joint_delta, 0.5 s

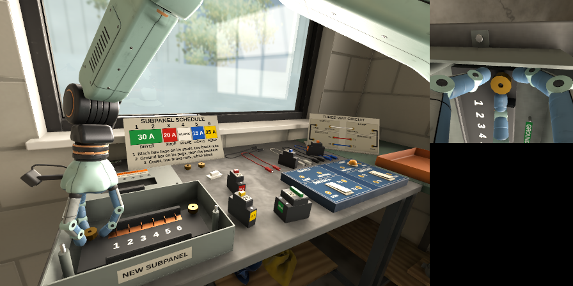R joints -34 48 80 9 52 58, 427 360 29, -19 11 -98, 84 -49 -22, 32, tips 0 -24 147, 21 12 147, -21 11 146. Torso joints 275. Base. Camera 32 279 330, 86 -41 -30, -42 -91 5

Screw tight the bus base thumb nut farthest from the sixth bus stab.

R500502498500501497478t500505500i494496500m507497500
